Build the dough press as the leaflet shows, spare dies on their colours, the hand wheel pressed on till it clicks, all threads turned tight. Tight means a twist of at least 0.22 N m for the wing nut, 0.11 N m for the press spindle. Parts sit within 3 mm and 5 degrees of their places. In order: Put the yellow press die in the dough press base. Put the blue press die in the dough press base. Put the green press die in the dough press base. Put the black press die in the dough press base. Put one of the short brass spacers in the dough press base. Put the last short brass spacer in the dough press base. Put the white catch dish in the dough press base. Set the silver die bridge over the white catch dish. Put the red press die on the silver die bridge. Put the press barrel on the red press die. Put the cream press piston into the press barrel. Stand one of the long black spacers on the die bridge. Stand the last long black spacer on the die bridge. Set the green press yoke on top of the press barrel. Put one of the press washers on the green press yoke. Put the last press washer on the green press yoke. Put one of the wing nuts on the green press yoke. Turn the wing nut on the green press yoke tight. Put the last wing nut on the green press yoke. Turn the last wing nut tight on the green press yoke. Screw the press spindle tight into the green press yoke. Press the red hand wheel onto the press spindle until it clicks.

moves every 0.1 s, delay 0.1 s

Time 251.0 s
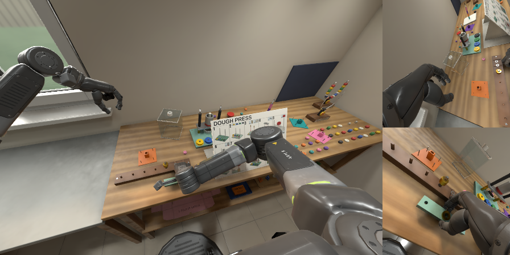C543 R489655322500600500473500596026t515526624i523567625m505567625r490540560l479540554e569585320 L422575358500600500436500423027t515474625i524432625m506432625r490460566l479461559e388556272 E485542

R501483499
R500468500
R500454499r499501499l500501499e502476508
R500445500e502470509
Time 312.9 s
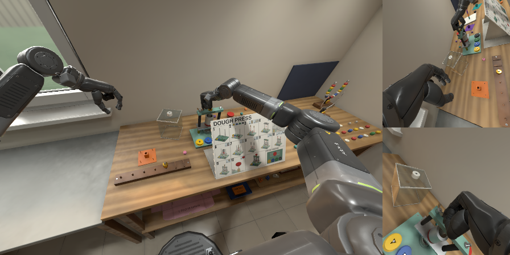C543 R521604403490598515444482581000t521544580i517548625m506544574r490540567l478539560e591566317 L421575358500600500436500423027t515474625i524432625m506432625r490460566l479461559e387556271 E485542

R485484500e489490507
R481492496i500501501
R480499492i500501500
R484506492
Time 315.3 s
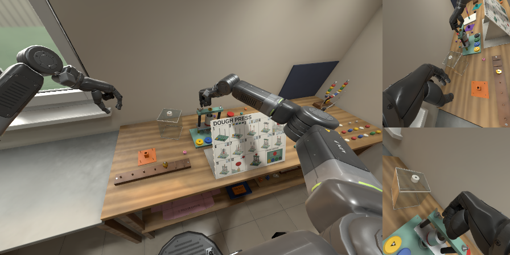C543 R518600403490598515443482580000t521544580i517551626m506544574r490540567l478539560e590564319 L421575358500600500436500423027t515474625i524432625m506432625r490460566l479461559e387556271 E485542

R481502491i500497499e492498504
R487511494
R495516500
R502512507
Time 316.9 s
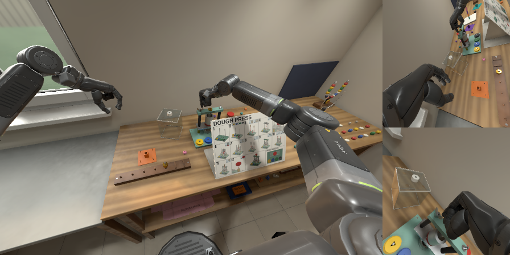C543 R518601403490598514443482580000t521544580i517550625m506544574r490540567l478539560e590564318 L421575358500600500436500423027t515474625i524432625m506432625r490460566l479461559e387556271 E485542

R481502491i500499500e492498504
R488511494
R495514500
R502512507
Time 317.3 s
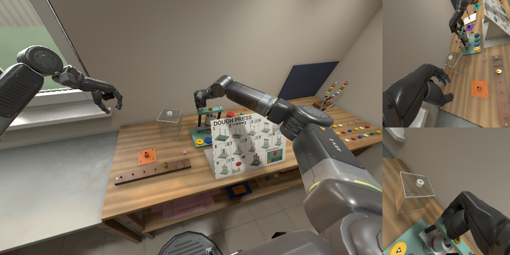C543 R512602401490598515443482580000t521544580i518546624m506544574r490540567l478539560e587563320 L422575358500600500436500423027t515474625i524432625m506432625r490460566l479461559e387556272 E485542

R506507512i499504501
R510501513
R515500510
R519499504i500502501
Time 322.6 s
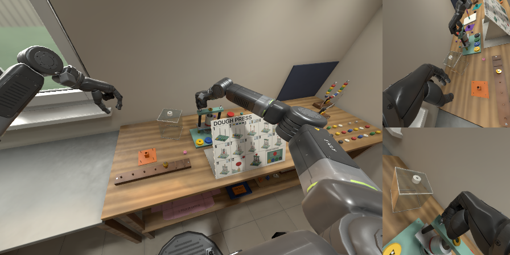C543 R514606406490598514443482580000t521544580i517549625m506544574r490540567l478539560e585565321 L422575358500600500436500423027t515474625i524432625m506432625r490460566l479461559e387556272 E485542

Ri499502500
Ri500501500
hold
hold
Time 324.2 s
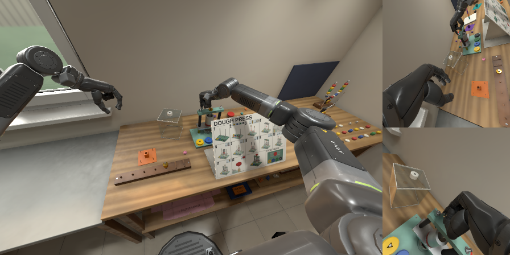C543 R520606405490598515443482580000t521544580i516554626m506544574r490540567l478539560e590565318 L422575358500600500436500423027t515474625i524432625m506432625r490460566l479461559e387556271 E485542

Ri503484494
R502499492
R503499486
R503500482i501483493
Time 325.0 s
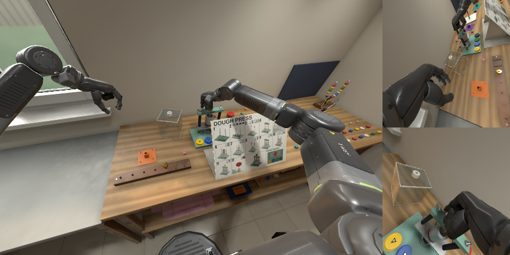C543 R521605401490598516444481581000t521544580i516562628m506544574r490540567l478539560e594565315 L422575357500600500436500423027t515474625i524432625m506432625r490460566l479461559e387556270 E485542

hold
hold
R500500486
R501500482
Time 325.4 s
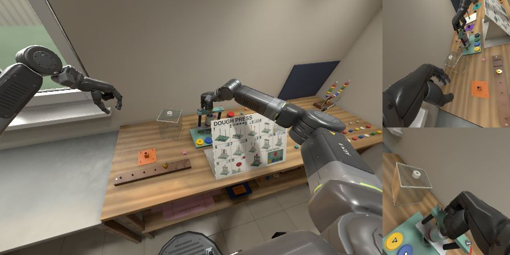C543 R521605400490598515444482581000t521544580i515563628m506544574r490540567l478539560e594565315 L422575357500600500436500423027t515474625i524432625m506432625r490460566l479461559e387556270 E485542

R501500483
hold
hold
hold
R496500497
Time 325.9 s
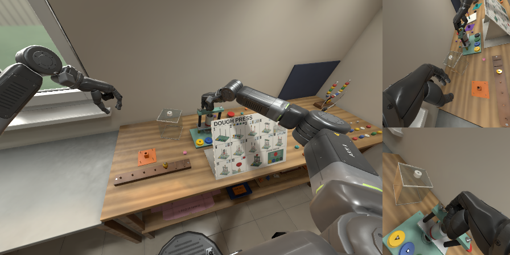C543 R522605398490598515444481581000t521544580i514568628m506544574r490540567l478539560e596565314 L422575357500600500436500423027t515474625i524432625m506432625r490460566l479461559e387556269 E485542

R495500505
R494499511
R494498512
R498492503
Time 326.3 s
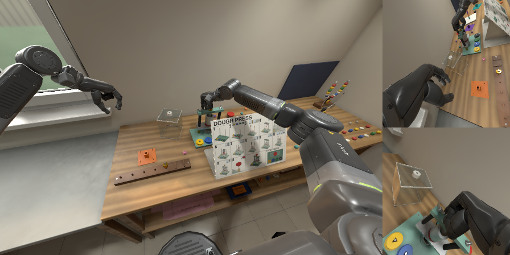C543 R521605402490598515444482581000t521544580i516556627m506544574r490540567l478539560e592565317 L422575357500600500436500423027t515474625i524432625m506432625r490460566l479461559e387556270 E485542

R505484491500500500500i503485494e508491497
R518479483500502500500i503487494
R532478481499504500500
R544481486498505500500i500501501
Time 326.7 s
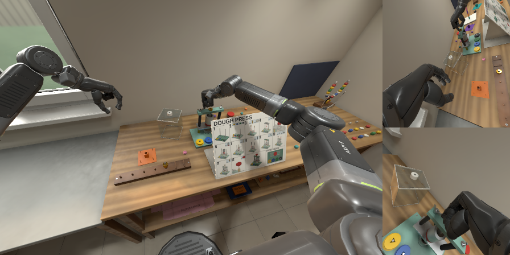C543 R523601401490598514444483581000t521544580i519540622m506544574r490540567l478539560e594563316 L422575357500600500436500423027t515474625i524432625m506432625r490460566l479461559e387556271 E485542

R549485492497506500500i498509504
R552488495497507499500i498509504
R552488496498507499500i499506502
R550488495498507499500e522493481
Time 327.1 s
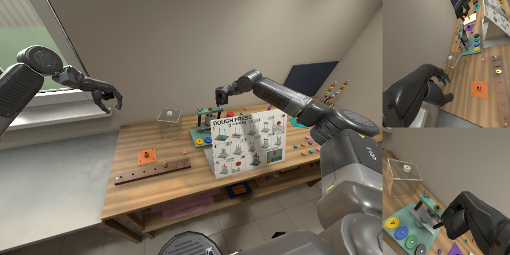C543 R542595398492599513451485586000t521544580i518545623m506544574r490540567l478539560e605560310 L421575358500600500436500423027t515474625i524432625m506432625r490460566l479461559e387556272 E485542

R546489494498506499500e518492484
R537490495498505500500e513493488
R526493496499504500500
R513496498
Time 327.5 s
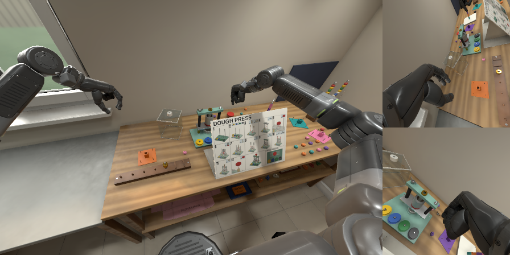C543 R559592396493599511458487590000t521544580i517548624m506544574r490540567l478539560e613558303 L421575358500600500436500423027t515474625i524432625m506432625r490460566l479461559e387556272 E485542

hold
hold
R499498498
hold
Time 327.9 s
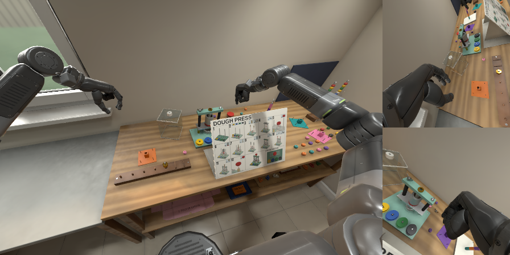C543 R564591396493599510461488591000t521544580i517548624m506544574r490540567l478539560e615557301 L421575358500600500436500423027t515474625i524432625m506432625r490460566l479461559e387556272 E485542

B499499501
B498495504
B495488510
R501499499 B493481515
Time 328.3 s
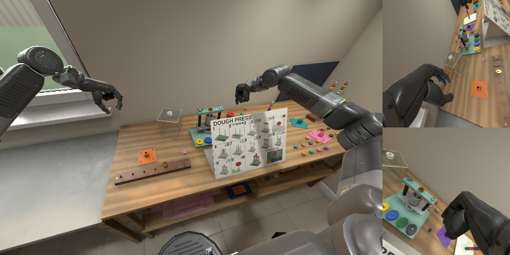C543 R564590396494599510461488591000t521544580i517548624m506544574r490540567l478539560e615557301 L422575358500600500436500423027t515474625i524432625m506432625r490460566l479461559e388556272 E485542

R503499499500500500500 B490475520
B488469524
B486464529
B484459533
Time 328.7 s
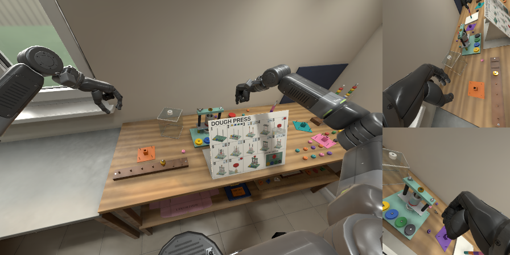C543 R565590396494599510461488591000t521544580i517548624m506544574r490540567l478539560e616557301 L422575358500600500436500423027t515474625i524432625m506432625r490460566l479461559e388556271 E485542

B482454537
B481449541
B480446544
B478442546
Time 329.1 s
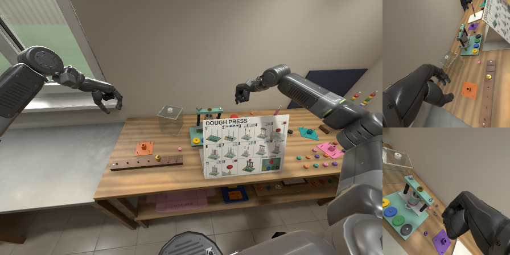C543 R564590396494599510461488591000t521544580i517548624m506544574r490540567l478539560e615557302 L422575358500600500436500423027t515474625i524432625m506432625r490460566l479461559e388556272 E485542

B477439549
B477437550
B477435552
B476435552
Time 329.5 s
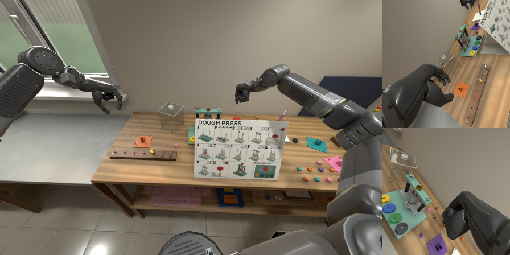C543 R564590396494599510461488591000t521544580i517548624m506544574r490540567l478539560e615557302 L421575358500600500436500423027t515474625i524432625m506432625r490460566l479461559e387556272 E485542

B476435553
B476435552
B477436551
B476436551
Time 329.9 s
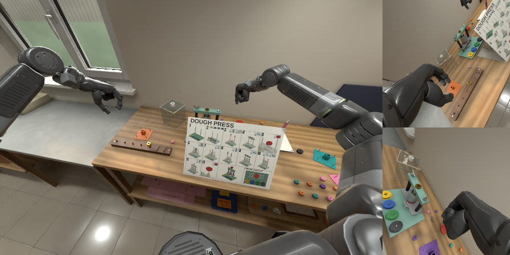C543 R564590396494599510461488591000t521544580i517548624m506544574r490540567l478539560e614557302 L421575358500600500436500423027t515474625i524432625m506432625r490460566l479461559e387556272 E485542

B477439549
B478442546
B480445544
B482450540
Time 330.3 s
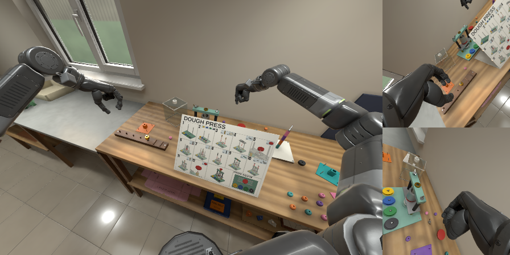C543 R564590396494599510461488591000t521544580i517548624m506544574r490540567l478539560e614557302 L421575358500600500436500423027t515474625i524432625m506432625r490460566l479461559e387556272 E485542

B483454537
B484459533
B486464529
B488470525
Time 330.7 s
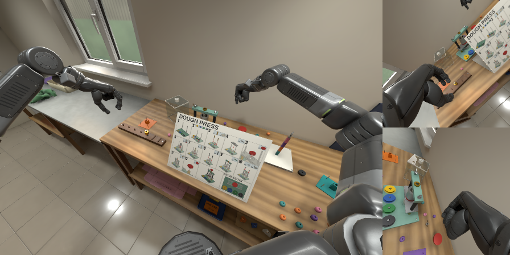C543 R564591396494599510461488591000t521544580i517548624m506544574r490540567l478539560e614557302 L421575358500600500436500423027t515474625i524432625m506432625r490460566l479461559e386556272 E485542

B490475520
B492482515
B495488510
B498494505
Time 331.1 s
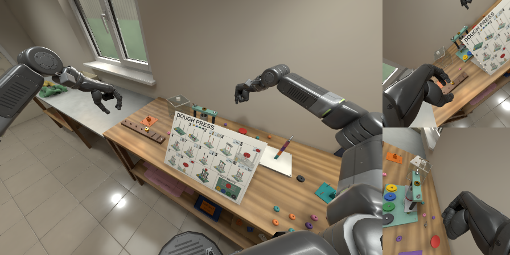C543 R564590396494599510461488591000t521544580i517548624m506544574r490540567l478539560e613557302 L421575358500600500436500423027t515474625i524432625m506432625r490460566l479461559e386556272 E485542

hold
hold
hold
R501499498
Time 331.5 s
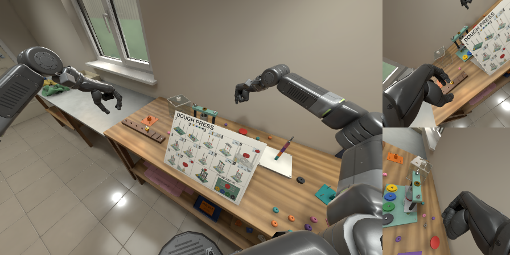C543 R564590396494599510460488591000t521544580i517548624m506544574r490540567l478539560e614557302 L421575358500600500436500423027t515474625i524432625m506432625r490460566l479461559e387556272 E485542

hold
hold
hold
hold
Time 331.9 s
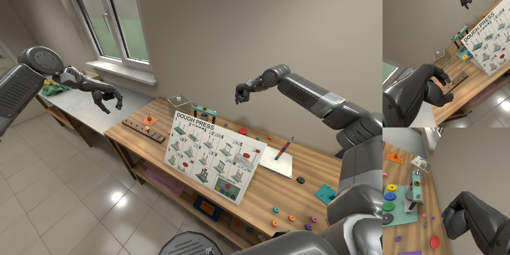C543 R564590396494599510461488591000t521544580i517548624m506544574r490540567l478539560e614557301 L421575358500600500436500423027t515474625i524432625m506432625r490460566l479461559e387556272 E485542

hold
R499501499e499505501 L499501498e501505501
R500506498e498515502 L500507498e503515504
R500513498e498526502 L500514499e504526506
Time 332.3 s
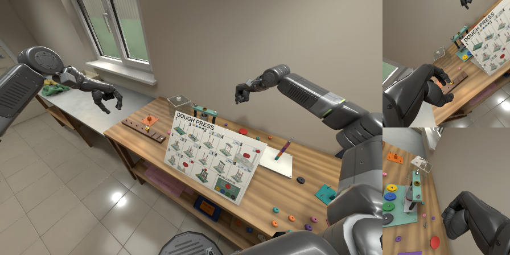C543 R564591396494599510461488591000t521544580i517548624m506544574r490540567l478539560e615558301 L421575358500600500436500423027t515474625i524432625m506432625r490460566l479461559e387556272 E485542

R499520499e498533503 L500520500e504533507
R499526500e497537504 L499526499e503537507
R499529499e498538503 L499530499e502538505
R499527499e499533502 L499527499e502534505
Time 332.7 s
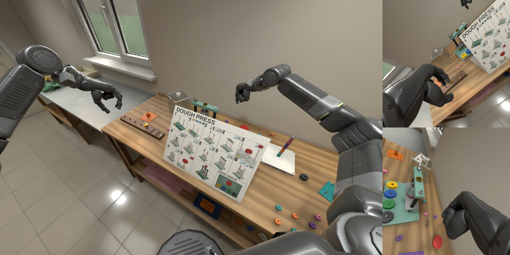C543 R565591395494599510461488591000t521544580i517548624m506544574r490540567l478539560e614563301 L422575357500600500436500423027t515474625i524432625m506432625r490460566l479461559e389562273 E485542

R499522499e499529503 L499522499e501529505
R500519499500500500500e499527503 L500519499500500500500e501527505
R500519498e499526503 L499519498e500526505
R499519499e499526503 L499520499e500526505
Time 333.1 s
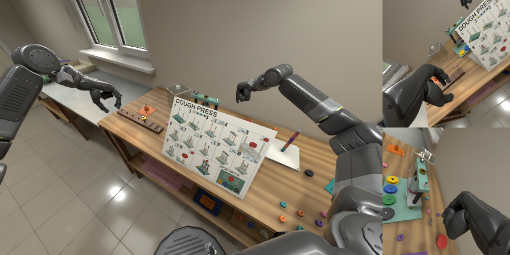C545 R565592392494599510461488591000t521544580i517548624m506544574r490540567l478539560e615565299 L423577354500600500436500423027t515474625i524432625m506432625r490460566l479461559e390565271 E485542

R499519499e499526504 L499520499e499526505
R499519499e499527504 L500520499e499527506
R500520499e500528504 L500521499e499529506
R500520499e500529504 L500520499e499530507
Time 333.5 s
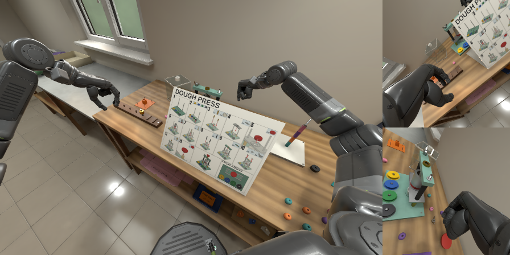C546 R566591388494599510461488591000t521544580i517548624m506544574r490540567l478539560e616567296 L423576351500600500436500423027t515474625i524432625m506432625r490460566l479461559e390566269 E485542

R499521498e500530504 L499521498e499530507
R499520498e499531504 L499520498e499530507
R499516498e499530505 L499517498e499529508
R500510498e498526506 L500510498e500524509
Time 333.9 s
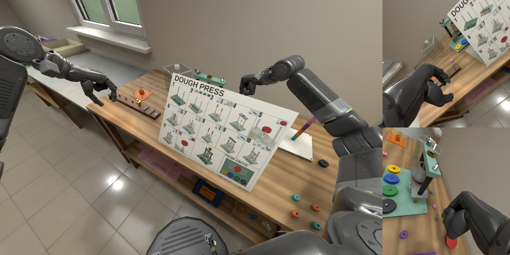C549 R568589383494599510461488591000t521544580i517548624m506544574r490540567l478539560e618568292 L425574346500600500436500423027t515474625i524432625m506432625r490460566l479461559e391568267 E485542

R500502498e498517504 L500502498e501513507
R500497498e498507502 L500498497e502505503
hold
hold
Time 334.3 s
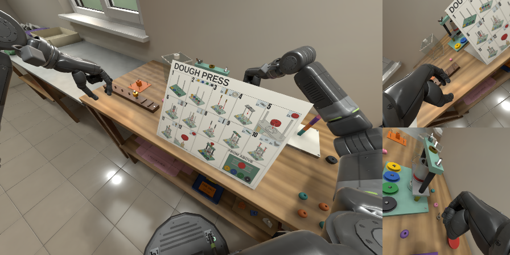C550 R569585379494599510461488591000t521544580i517548624m506544574r490540567l478539560e619568289 L426569342500600500436500423027t515474625i524432625m506432625r490460566l479461559e392567266 E485542

hold
hold
Rt500500501i500502501
Rt499500513i498514504
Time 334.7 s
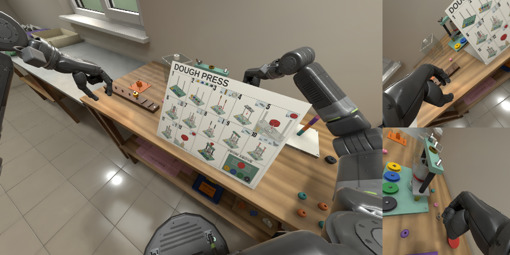C550 R569585380494599510461488591000t521544580i517548624m506544574r490540567l478539560e618568290 L426570342500600500436500423027t515474625i524432625m506432625r490460566l479461559e392568266 E485542

Rt497486535i497533504
Rt495459541i498547500l501500500
Rt495447527i500543496
hold
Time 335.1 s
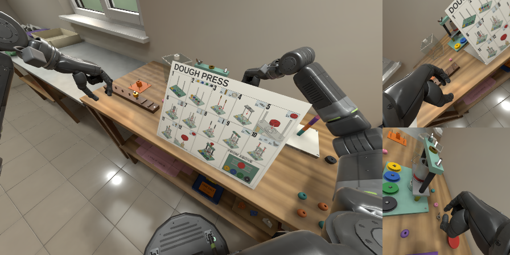C550 R569585380494599510461488591016t518530615i515578629m506544574r490540567l478539560e618568290 L426570342500600500436500423027t515474625i524432625m506432625r490460566l479461559e392568266 E485542

Rt499480498
hold
Rt500497499
hold
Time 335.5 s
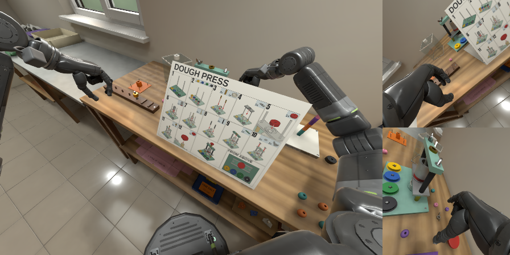C550 R569585380494599510461488591070t515489623i515604624m506544574r490540567l478539560e618568290 L426570342500600500436500423027t515474625i524432625m506432625r490460566l479461559e392568266 E485542

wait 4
R500502502500503500500t500507502i500498501
R500506506499507499500t500513502i500492501
R501512510497511499500t500516501i500488501
R501515514496514498500i500488500
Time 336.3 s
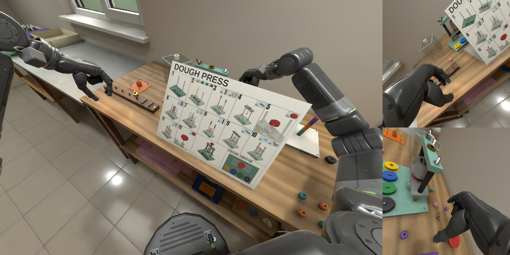C550 R569587381494599510465489593063t515494625i515600625m506544574r490540567l478539560e617569290 L426570342500600500436500423027t515474625i524432625m506432625r490460566l479461559e392568266 E485542

R502517516496515498500t500509500i500489500
R502518516496516498500t500511500i500489500
R503518516496517498500t500513500i500488500
R502517514496515498500t500510500i500489500
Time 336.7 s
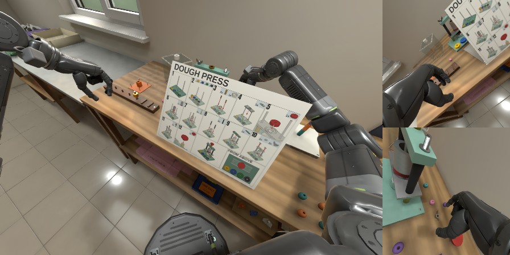C550 R570594387498600504484495599040t515509625i515584626m506544574r490540567l478539560e612571296 L426570342500600500436500423027t515474625i524432625m506432625r490460566l479461559e392568266 E485542

R501515511498511499500t500509500i500488500
R500514506499507499500t500509500i500495500
R500508502t500504500i500494500
Rt500504500
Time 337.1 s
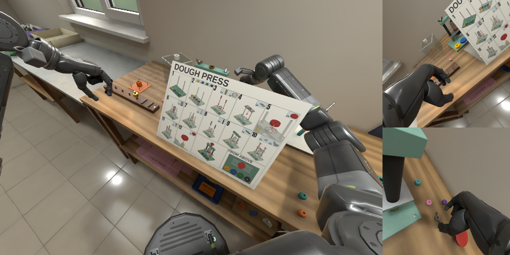C550 R571601392500600500501500600020t515522625i516571626m506544574r490540567l478539560e606574299 L426570342500600500436500423027t515474625i524432625m506432625r490460566l479461559e392568266 E485542

Rt500502499i500496499r500500499
R500499498500500500500t500508498i500492498m500500498r500501498l501501498
Rt500501500i499500500m501500500r500501500l501500500
R500502499m500500501
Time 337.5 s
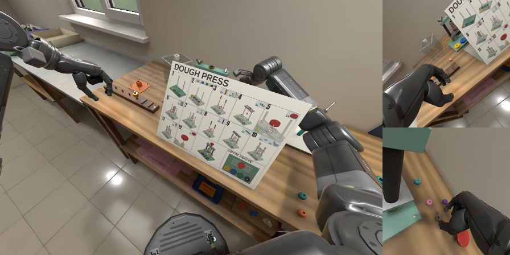C550 R571602392500600500501500600013t515527624i516566625m506544574r490540566l479539559e606574300 L426570342500600500436500423027t515474625i524432625m506432625r490460566l479461559e392568266 E485542

R499507499r500500501l500500501
R499512499
R499513499
R500512499
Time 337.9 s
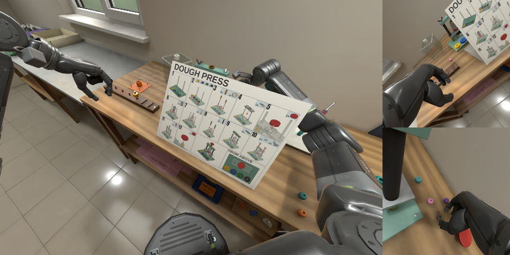C550 R571605392500600500501500600014t515526625i515568625m506544574r490541566l479539560e606575299 L426570342500600500436500423027t515474625i524432625m506432625r490460566l479461559e392568266 E485542

R500511499
R499507499
hold
hold
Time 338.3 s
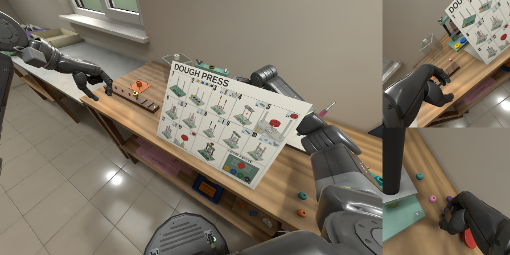C550 R571610392500600500501500600014t515526625i515568625m506544574r490541566l479539560e606577298 L426570342500600500436500423027t515474625i524432625m506432625r490460566l479461559e392568266 E485542

hold
Ri500499500
R500499499
R499499499
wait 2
R499499498500501500500t500506500i500494500
hold
Rt500505500i501494500
